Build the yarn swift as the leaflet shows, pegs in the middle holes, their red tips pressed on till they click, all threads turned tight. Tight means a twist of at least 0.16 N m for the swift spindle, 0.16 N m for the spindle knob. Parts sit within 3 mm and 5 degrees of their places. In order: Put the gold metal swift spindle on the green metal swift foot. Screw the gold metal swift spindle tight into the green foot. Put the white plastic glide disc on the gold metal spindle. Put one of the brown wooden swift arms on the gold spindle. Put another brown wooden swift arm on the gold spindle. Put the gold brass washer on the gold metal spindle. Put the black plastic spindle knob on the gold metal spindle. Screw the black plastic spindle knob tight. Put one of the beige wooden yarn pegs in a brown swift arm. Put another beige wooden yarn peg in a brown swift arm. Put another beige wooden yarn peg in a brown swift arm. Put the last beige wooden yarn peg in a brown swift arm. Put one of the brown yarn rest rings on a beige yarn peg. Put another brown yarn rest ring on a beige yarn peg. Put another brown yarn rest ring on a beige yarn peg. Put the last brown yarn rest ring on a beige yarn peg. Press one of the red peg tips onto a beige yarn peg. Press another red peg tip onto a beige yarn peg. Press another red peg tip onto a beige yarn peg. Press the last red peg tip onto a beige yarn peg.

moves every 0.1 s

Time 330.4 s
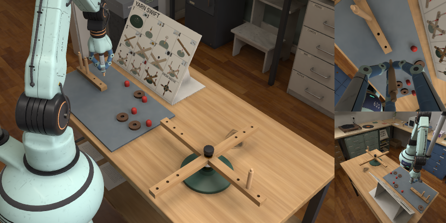C541 R437725580500600501595501470008t500490646i512507646m489506646e426606518

R545489452499505500500
R545491451499506500500
R545491450499506500500
R546491451499506500500
R545491451499506499500
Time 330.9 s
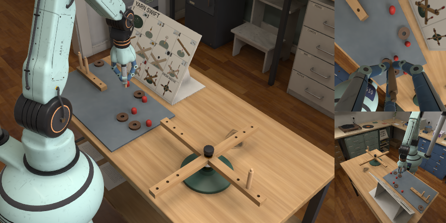C541 R462719554499600501591502459008t500490646i512507646m489506646e433597499

R545491451499505499500
R545491451499505499500
R546491451499506500500
R546491452499506500500
R546492452498506499500
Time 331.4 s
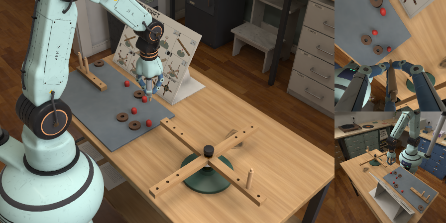C541 R487714527498600501587502450008t500490646i512507646m489506646e438594486

R545495452498505499500
R543500454499505499500
R535508462499504499500
R526515473499503499500
R516515485499502499500
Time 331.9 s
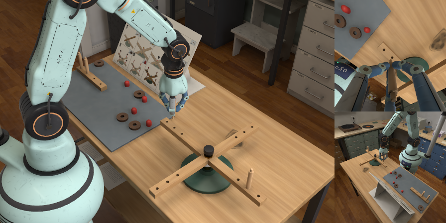C541 R505718507499600500582501443008t500490646i512507646m489506646e447596482

R507512494499502500500m513494493
R501508498
hold
R500501500500500499500
hold
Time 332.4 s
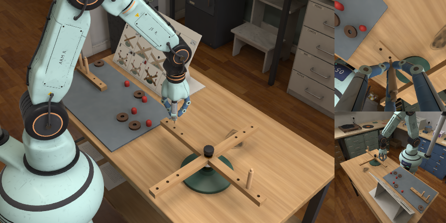C541 R506720506499600500582500442008t500490646i512507646m489507646e450597483

hold
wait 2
R498505500498500498500
R496510501496500497500
R497513501497500497500
R499513500
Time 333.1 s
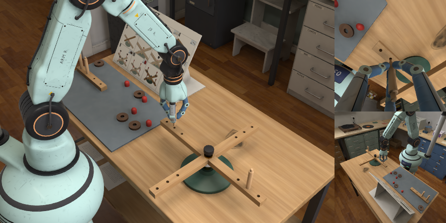C541 R505724506503600496582495442008t500490646i512507646m489507646e450598484

R500513499
R500511500
R500509500
R500507500
R500504500
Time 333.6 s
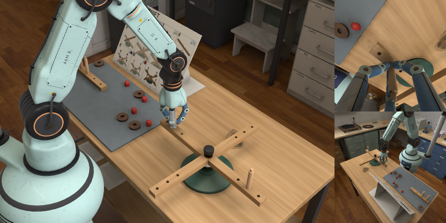C541 R505729506503600496581495442008t500490646i512507646m489507646e454600486

R500502500
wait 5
Rt500505498i494497497m506497497
Rt500499500i499500500m501500500
Rt500498500i502501500m498501500
Rt500496500i503502500m497502500
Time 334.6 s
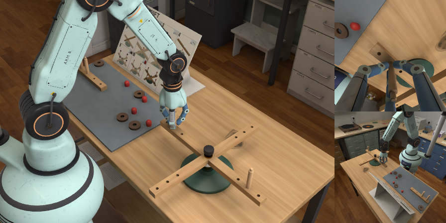C541 R505730506503600496581495442012t500488646i514508646m487507646e454600486

Rt500490500i507504500m493504500
Ri507505500m493504500
Ri503502500m496502500
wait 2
Ri499500501
hold
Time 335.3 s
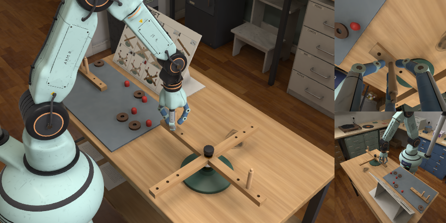C541 R505730506503600496581495442027t500478647i519511646m481511646e454600486

hold
R500493500
R500483500
R500469500
R499459501
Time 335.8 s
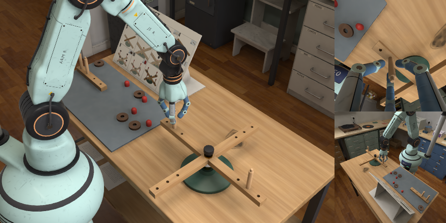C541 R505720506503600496581495442027t500478647i519511647m481511646e449597484

R497458503
R492464508500499501500
R481473522
R469482536500498501500
R461492544500497501500
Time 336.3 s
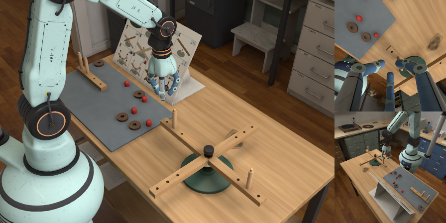C541 R497705515503600496583495444027t500478647i519511647m481511646e436592480

R457499547500497501500
R456503549500496501500
R455505550501496501500
R455506549502496501500
R455506550502495501500
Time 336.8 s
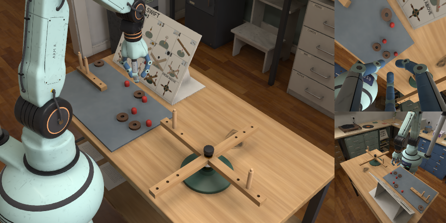C541 R470706544503600497587496451027t500478647i519511647m481511646e431592487

R455506550501495502500
R456506550501495502500
R455506550501495502500
R455506550502496502500
R455506550502496501500
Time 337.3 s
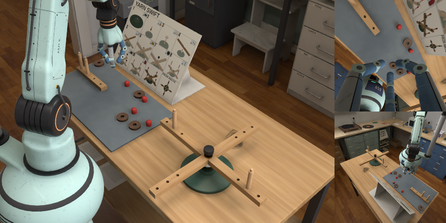C541 R448709569502600498591497458027t500478647i519511647m481511646e428597501

R455506550501495501500
R455506550501495502500
R455508550501495502500
R457511549502496501500
R460515545502496501500
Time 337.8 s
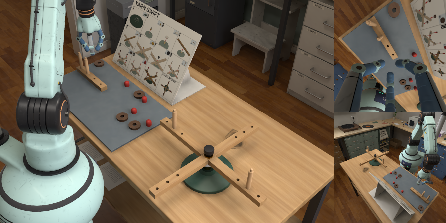C541 R422713598501600499594499467027t500478647i519511647m481511646e421607520

R467520536501497501500
R477523526501497501500
R488520514
R496514505501499501500
R499508502
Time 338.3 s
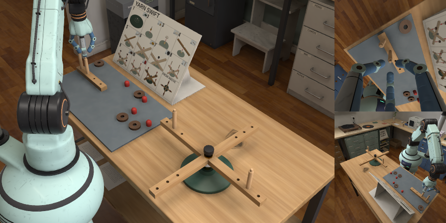C541 R413722607500600499596500471027t500478647i519511647m481511646e416617532

hold
R500501500
hold
hold
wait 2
R500507500
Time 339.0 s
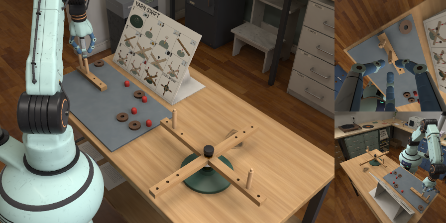C541 R413723607500600500596500471027t500478647i519511647m481511646e416618532

R500515500
R501526500
R501536499
R500537499
R500532499
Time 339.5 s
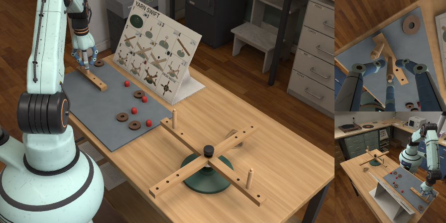C541 R413737607500600499596500471027t500478647i519511647m481511646e416624537

R500522500501500500500
R500513500
R500505500
hold
R500500500
hold
Rt500505500i495497500m503498501
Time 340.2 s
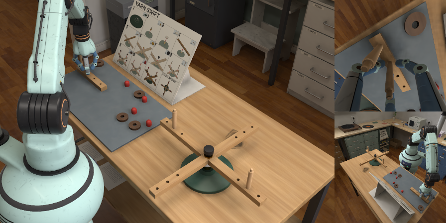C541 R413744607500600500596500471027t500478647i519511647m481511646e416627539

hold
Rt500505500i495497500m504498500
Rt500505500i495497500m505497500
Rt500505500i495497500m505497500
Rt500505500i495497500m505497500
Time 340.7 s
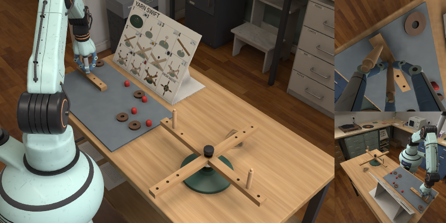C541 R413744607500600500596500471012t500486647i512507648m487507647e416627539

Rt500501500m505497499
Rt500503498i495497497m505497497
Rt500507496i490494493m509495494
Rt500512494i485491490m514492491
hold
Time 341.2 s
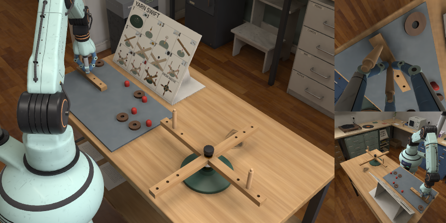C541 R413744607500600500596500471008t500487646i510506647m489506646e416627539

R500501500
R500502500
hold
hold
R500493500
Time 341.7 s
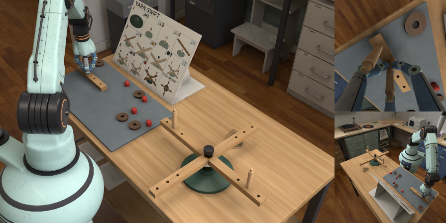C541 R413744607499600500596500471008t500488646i510506647m489506646e416627540

R500485499
R503474496
R509468490
R520468476
R531474462
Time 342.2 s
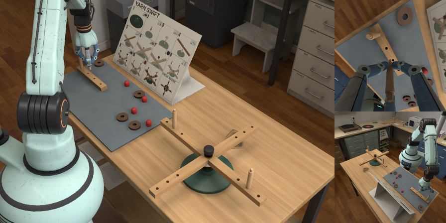C541 R419729600499600500596501471008t500488646i510506647m489506646e419617531

R538482453
R540488448
R540492447
R539493446
R538493445
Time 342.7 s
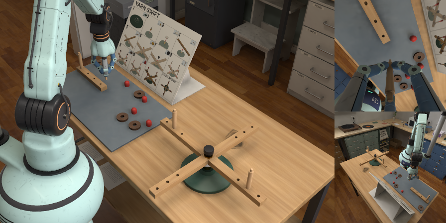C541 R439724574499600501596501471008t500488646i510506647m489506646e427602511

R538493444
R537494443
R535494443
R534494443
R534494442
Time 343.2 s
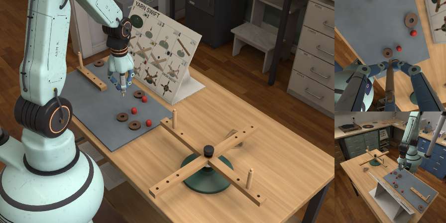C541 R459720543499600501596501471008t500488646i510506647m489506646e431594492

R533494440
R532494440
R530494440
R530494439
R529494439
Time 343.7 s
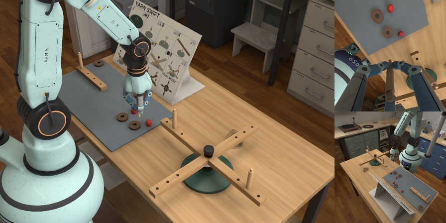C541 R477717507499600501596501471008t500488646i510506647m489506646e429590477

R528494438
R527493438t500511494i487492492m512492493
R525494438
R524494437498500500500
R524495437
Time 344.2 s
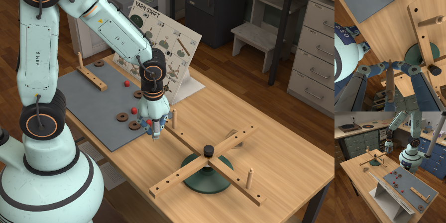C541 R491713474499600501596501471008t500488646i510506647m489506646e430589470

R523498438
R520503441
R516511450
R511517463
R507516479
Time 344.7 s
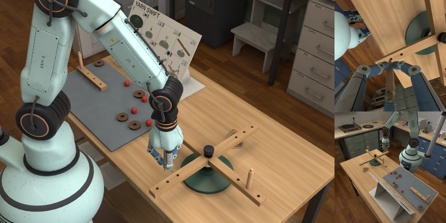C541 R500718448499600500596501470008t500488646i510506647m489506646e442592464

R503512491
R501507498
R500504500
hold
hold
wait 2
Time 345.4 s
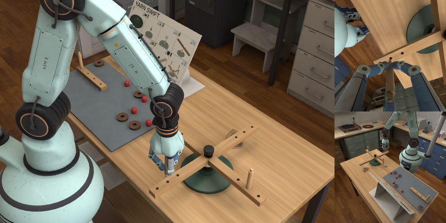C541 R500721447500600499596500471008t500488646i510506647m489506646e445593463

hold
R501505499499500498500
R502510498497500497500
R501512499
R500513500499500499500
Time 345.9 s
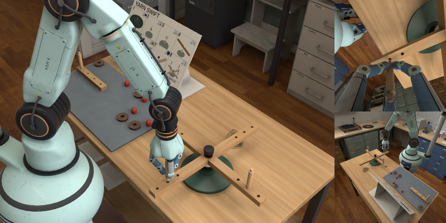C541 R501725446502600497596497471008t500488646i510506647m489506646e447594463

R500512500
R500511500
R500509500
R500507500
R500504500
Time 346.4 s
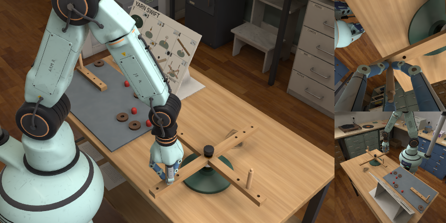C541 R501730446502600496596497471008t500488646i510506647m489506646e452596462

hold
hold
R500500500
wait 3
Rt500506497i493495496m506496497
Rt500499500i499500500m501500500
Rt500498500i502501500m498501500
Rt500496500i504502500m497502500
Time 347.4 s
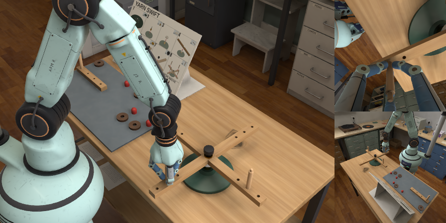C541 R501730446503600496596496471012t500486647i511507647m487507647e452596462

Rt500492499i508505499m493504499
Rt500493500i508504500
Ri505503500m496503500
hold
hold
hold
